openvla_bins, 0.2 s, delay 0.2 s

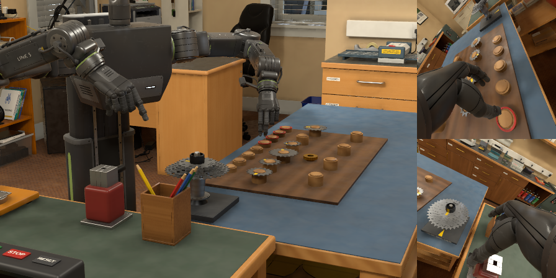R -177 -53 1419, 17 86 49, 85 13 -52, 60, tips 13 -10 103, 13 89 104, 5 37 62, -8 34 55, -18 33 50. L 163 -28 1975, -3 97 25, 3 -25 97, 52, tips 12 -7 104, 20 -72 105, 5 -71 105, -8 -34 55, -18 -33 50. Base. Camera 557, -1 -97 -26

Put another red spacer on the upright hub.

127 128 127 129 127 126 190 128 128 128 128 128 128 128 128 128 128 128 128 128 128 128 129 130 131 128 128 127 166 128 128 128 128 128 128 128 128 128 128 128 128 128 128 128 128 128 128
